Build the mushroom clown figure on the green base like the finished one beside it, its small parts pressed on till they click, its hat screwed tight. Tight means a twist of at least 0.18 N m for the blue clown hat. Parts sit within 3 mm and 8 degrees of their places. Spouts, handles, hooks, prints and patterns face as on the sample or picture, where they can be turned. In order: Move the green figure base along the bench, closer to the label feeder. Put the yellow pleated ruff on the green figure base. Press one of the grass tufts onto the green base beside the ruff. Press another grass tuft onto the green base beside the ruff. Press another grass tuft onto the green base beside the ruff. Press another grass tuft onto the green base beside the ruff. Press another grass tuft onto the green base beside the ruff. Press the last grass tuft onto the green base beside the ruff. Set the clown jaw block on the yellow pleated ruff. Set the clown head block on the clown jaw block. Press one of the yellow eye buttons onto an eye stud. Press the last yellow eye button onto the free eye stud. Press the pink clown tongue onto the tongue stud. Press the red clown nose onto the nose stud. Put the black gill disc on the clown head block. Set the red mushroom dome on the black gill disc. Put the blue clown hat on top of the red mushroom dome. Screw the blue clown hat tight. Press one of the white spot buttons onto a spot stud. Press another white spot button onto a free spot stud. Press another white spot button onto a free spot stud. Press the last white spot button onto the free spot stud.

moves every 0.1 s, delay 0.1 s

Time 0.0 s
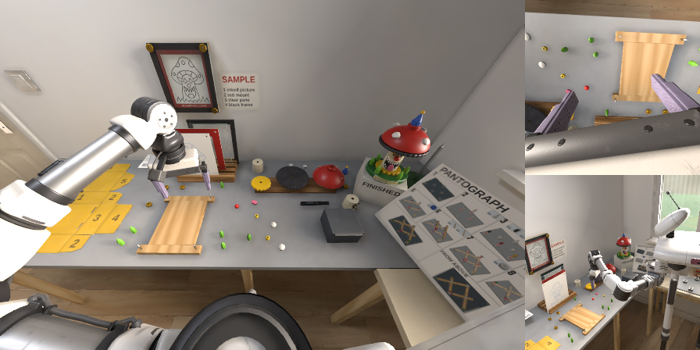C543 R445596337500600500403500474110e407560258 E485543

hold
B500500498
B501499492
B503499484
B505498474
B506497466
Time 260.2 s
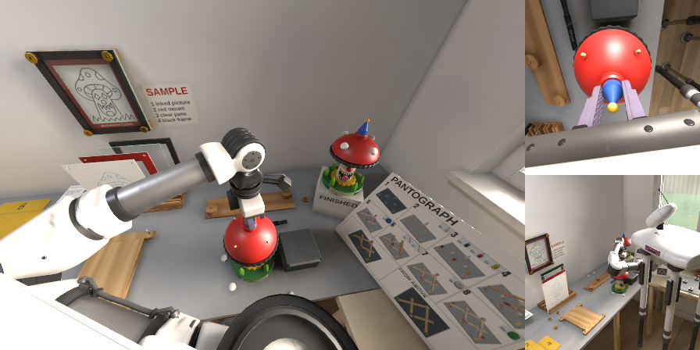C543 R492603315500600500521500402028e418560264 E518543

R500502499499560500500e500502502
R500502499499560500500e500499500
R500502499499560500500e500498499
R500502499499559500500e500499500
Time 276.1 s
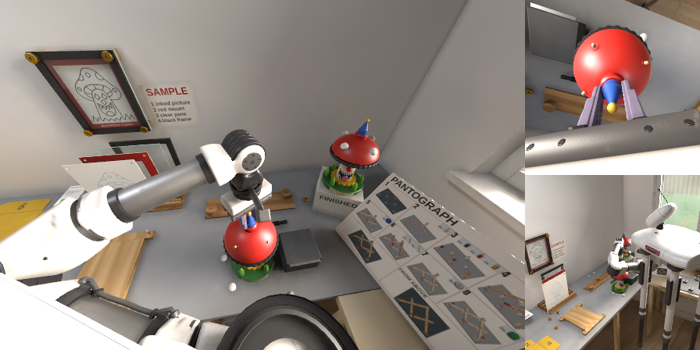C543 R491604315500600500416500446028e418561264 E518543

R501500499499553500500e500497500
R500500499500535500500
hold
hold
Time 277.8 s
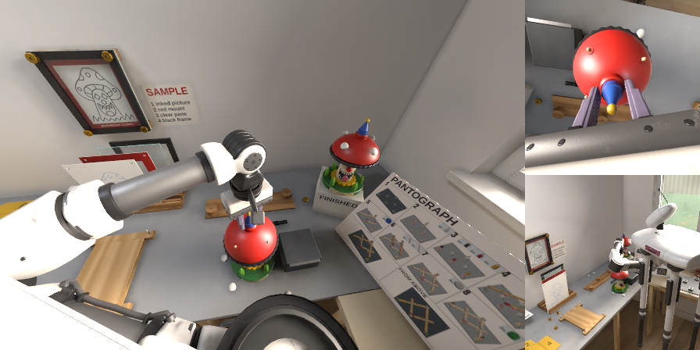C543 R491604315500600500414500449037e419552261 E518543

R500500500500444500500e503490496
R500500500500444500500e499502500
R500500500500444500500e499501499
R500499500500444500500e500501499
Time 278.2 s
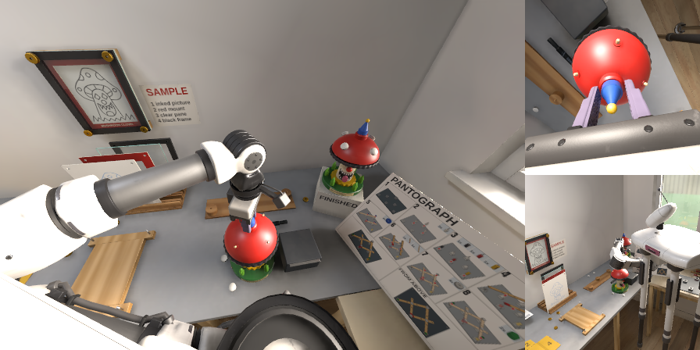C543 R492604315500600499483499401037e421547259 E518543

R500499500500443500500e501497498
R500500500500443500500e501496498
R500500500500444500500e500501500
R500500500500444500500e500499498
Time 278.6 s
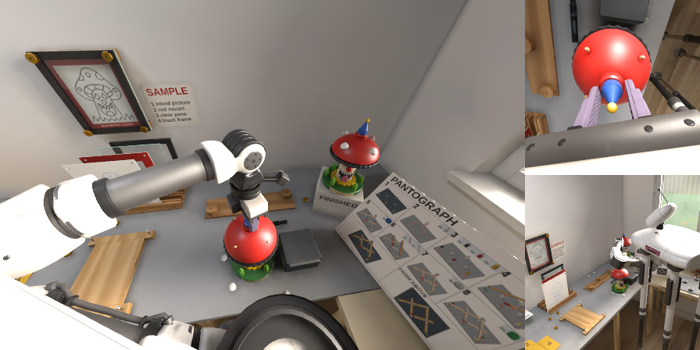C543 R492604315500600500557499418037e421546258 E518543

R500500501500444500500e499502500
R500500500500444501500e500500501
R500500500500444501500e500500501
R500500500500443501500e499502501
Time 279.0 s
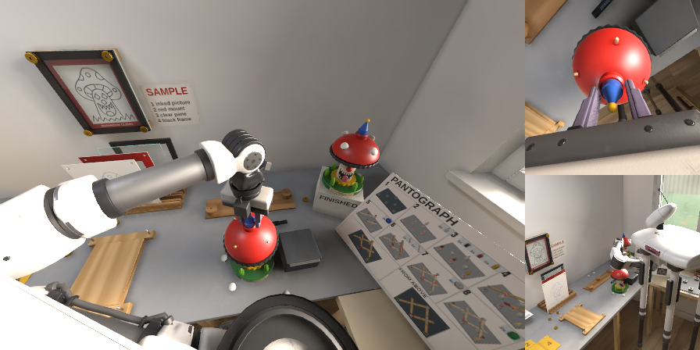C543 R492604315500600500598500480037e421547258 E518543

R500500500500443500500e500499499
R500500500500444500500e499502500
R499500500500444500500e500500500
R500500500500444500500e500500500
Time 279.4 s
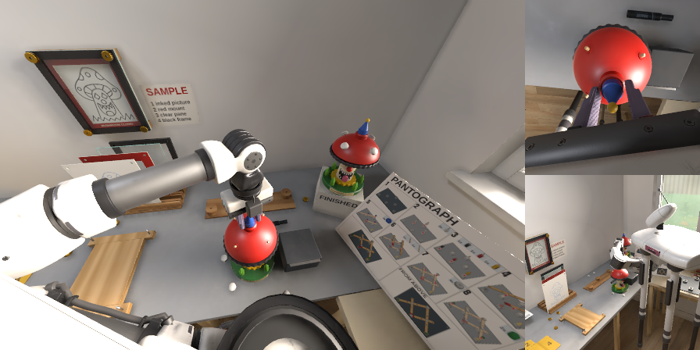C543 R491604315500600500584500555037e421546258 E518543

R500500500500443500500e500501501
R500500500500443501500e501496499
R500500500500444501500e504487496
R500500500500444500500e503490496
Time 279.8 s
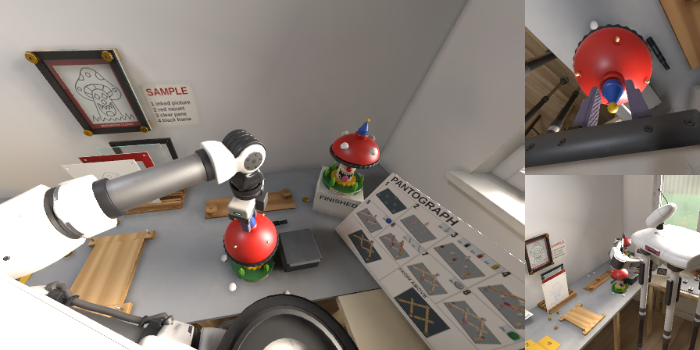C543 R491604315500600500531500595037e421547258 E518543

R500499499500455500500e502494497
R500500500500475500500
R500500500
hold
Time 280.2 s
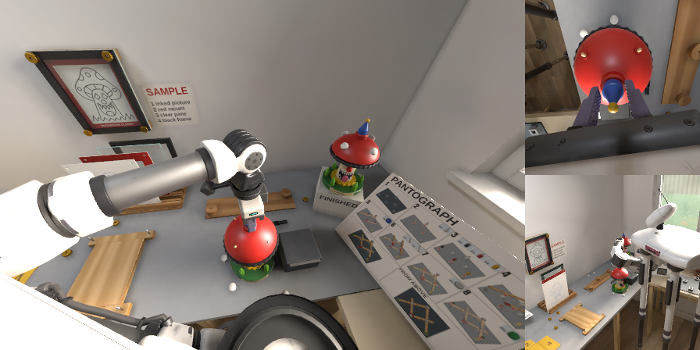C543 R491604315500600500471500596037e422543257 E518543

hold
R500500500500501500463
hold
R500500500500500500500
hold
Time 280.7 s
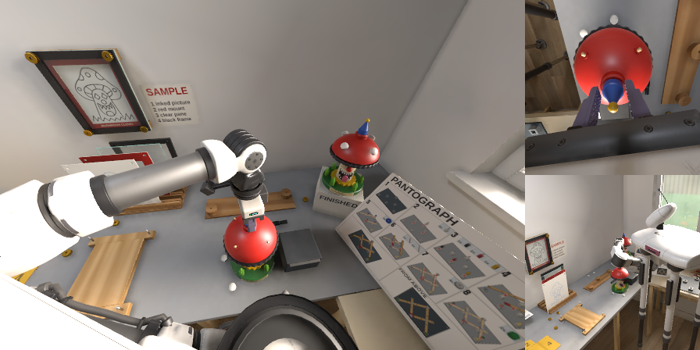C543 R491604315500600500472500596037e422543257 E518543

hold
hold
R500500499500504500500
R500500499500522500500
R500500499499542500500
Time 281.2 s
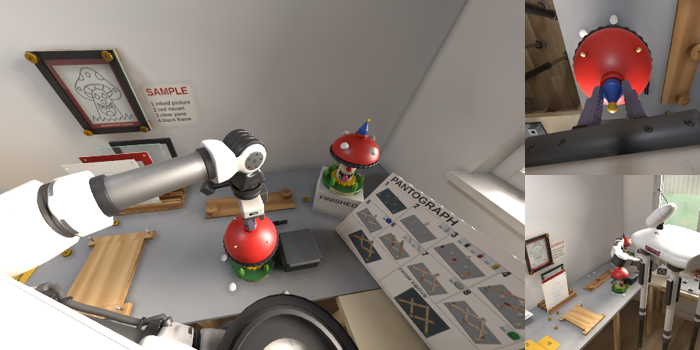C543 R491604315500600500473500596029e422543257 E518543

R500500499499554500500e491530513
R500500499500556500500
R500500499500557500500
R500500499499557500500
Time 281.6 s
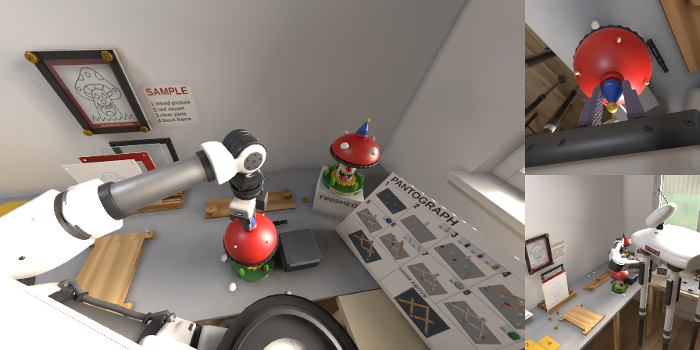C543 R491604315499600500535500594029e419553261 E518543

R500500499499557500500e498514507
R500500499499557499500e499507502
R500500499500557500500e500500499
R500500499500557500500e499505501
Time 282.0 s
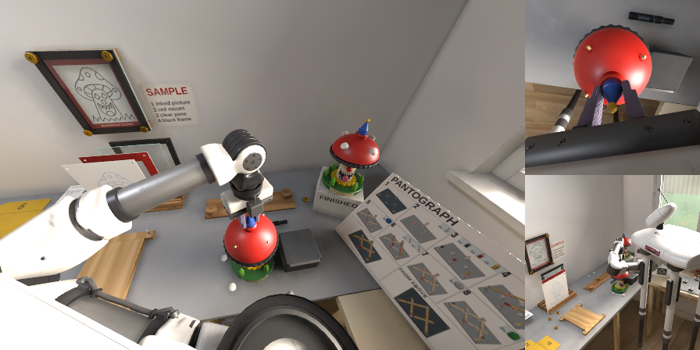C543 R491604315500600500591500542029e418560264 E518543

R500501499500557500500e500501500
R500501499499557500500e500497499
R501501499499556500500e500498500
R501500499499556500500e499500500
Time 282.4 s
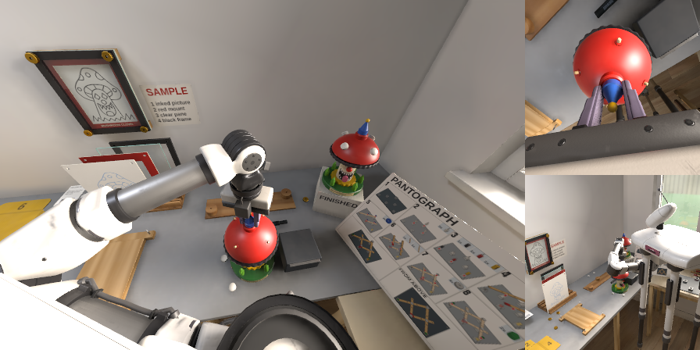C543 R491604315500600501594500466029e418560264 E518543

R501500499499557500500e500503503
R501501499499557500500e499500500
R501501499499557499500e500502501
R501501499499557499500e500497498
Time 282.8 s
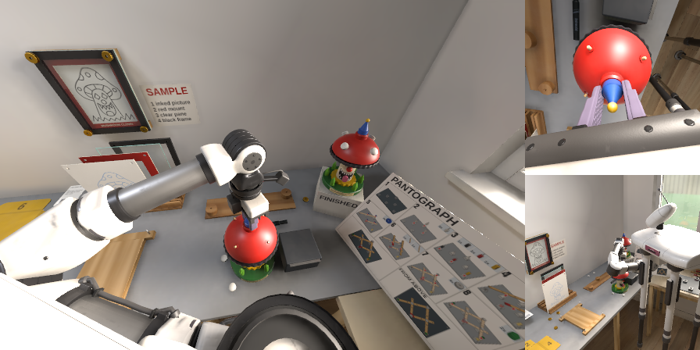C543 R491604315500600500552501415029e418560264 E518543

R501501499499557499500e500503502
R501500499499557500500e499499500
R501500499499557500500e500500502
R501501499499557500500e500497500
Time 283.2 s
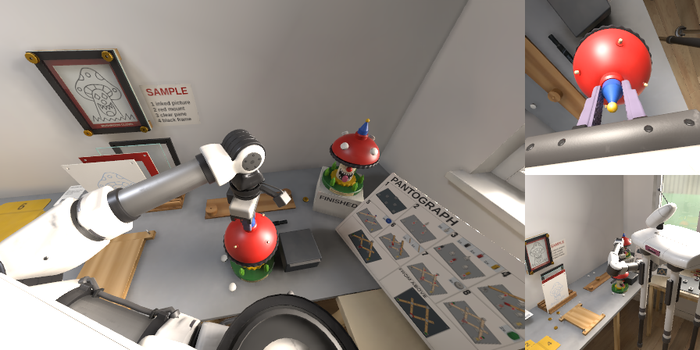C543 R491604315500600500469500405029e418560264 E518543

R501500499499557500500e499502502
R501500499499557500500e500499501
R501500499499556500500e499503502
R501500499499553500500e500497500
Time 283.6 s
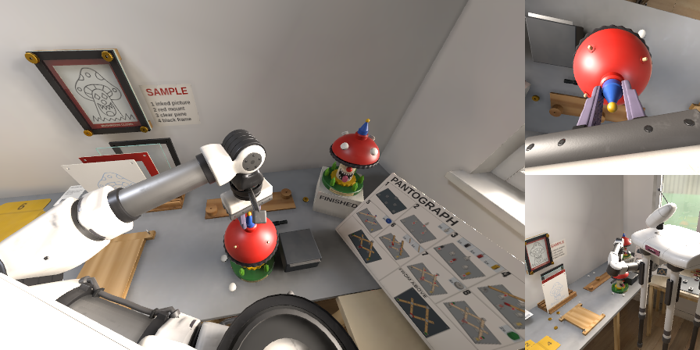C543 R491604315500600500411500454029e418560264 E518543

R500500499499535500500
R500500499500515500500
R501500499500503500500
hold
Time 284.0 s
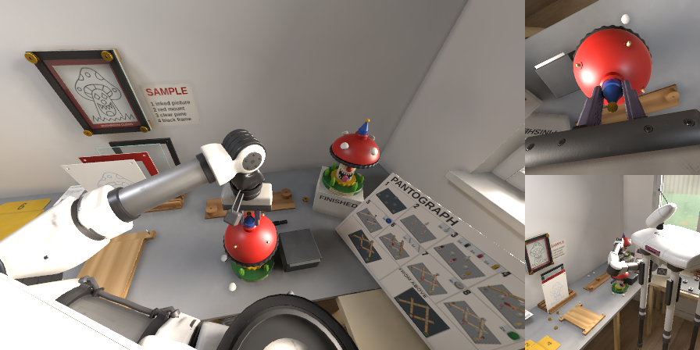C543 R491604315500600500400500503029e418560265 E518543

hold
R500500499499500500510
R500500499499500500508
hold
hold
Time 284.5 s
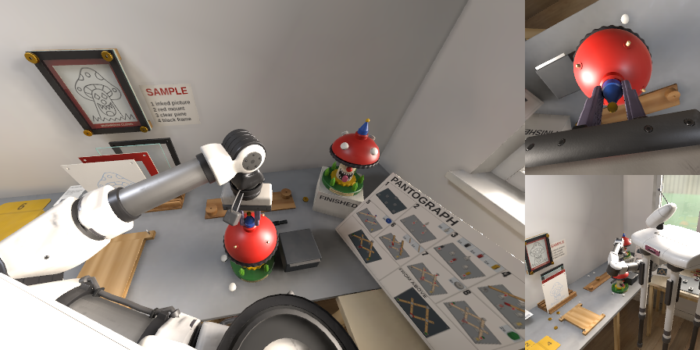C543 R491604315500600500400500503029e418561265 E518543

hold
hold
R501500500500488500500e501490496
R501500500500468500500
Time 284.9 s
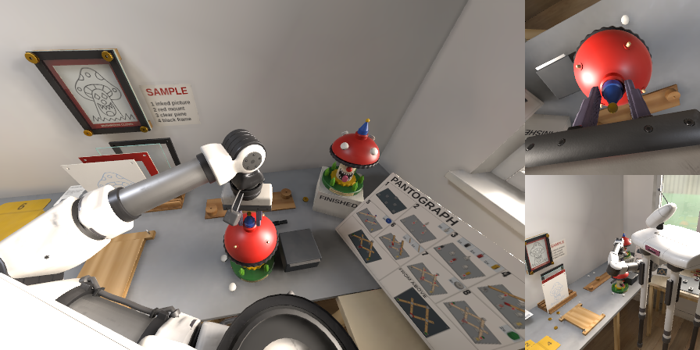C543 R491604315500600499400500503037e418560265 E518543

R500500500500451500500
R500500500500445500500
R499500500501444500500e508469485
R500500500500443500500e505481491
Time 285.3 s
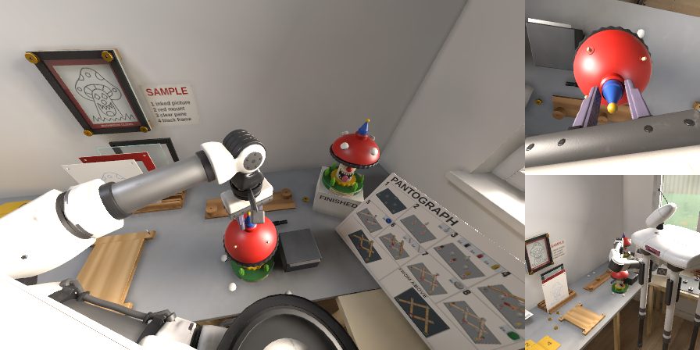C543 R492604315500600499419500442037e419552261 E518543

R500500500500443500500e503490495
R500500501500444500500e500502501
R500500501500444500500e500501500
R500499500500444500500e500501500
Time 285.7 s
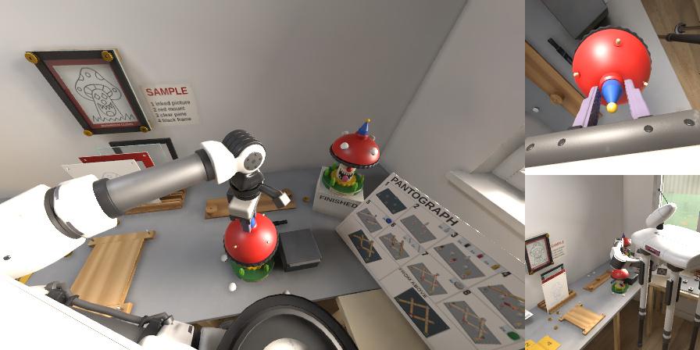C543 R491604315500600500483500401037e421546258 E518543

R500499500500443500500e500502501
R500500500500444501500e500499500
R500501500500444500500e499503500
R500500500500444500500e500501500
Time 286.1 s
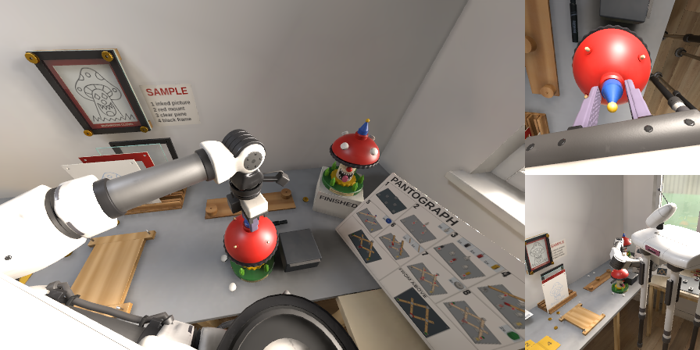C543 R492604315500600500557500418037e421547259 E518543

R500499500500443500500e500500500
R500500500500443501500e500501502
R500500500500444501500e501496499
R500500500500444500500e500499499
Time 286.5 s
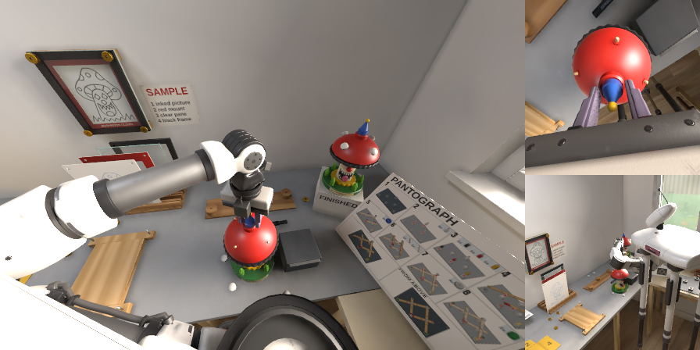C543 R491604315500600500598500481037e421547259 E518543

R500499500500443500500e501495497
R500500500500443500500e500501500
R499500500500444501500e500500500
R500500500500444501500e500499501
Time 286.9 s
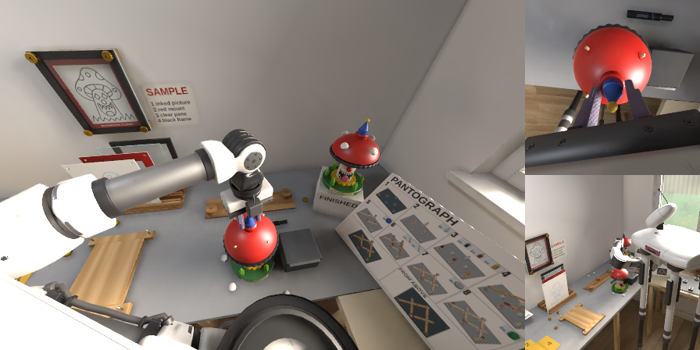C543 R491604315500600500583500555037e421546258 E518543

R500500500500444500500e499501500
R500500500500444500500e501497499
R500500500500444500500e500499499
R500500500500443501500e503492498
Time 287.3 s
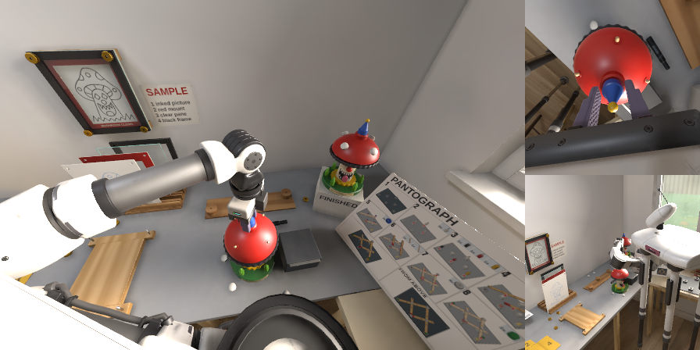C543 R491604315500600500522500598037e421546258 E518543

R500500500500455500500
R500500500500476500500
R500500500500493500500
hold
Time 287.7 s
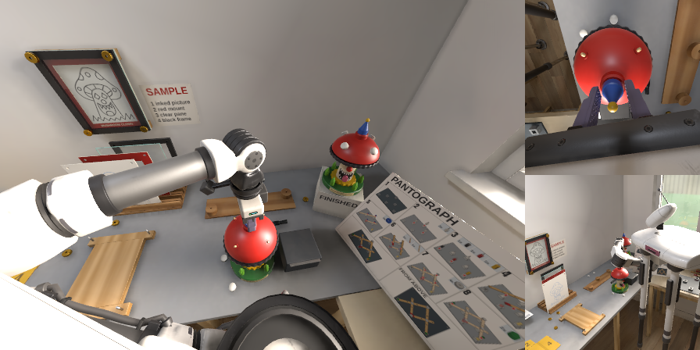C543 R491604315500600500472500596037e422542257 E518543

R500500500500500500500
hold
R500500500500500500463
hold
R500500500
hold
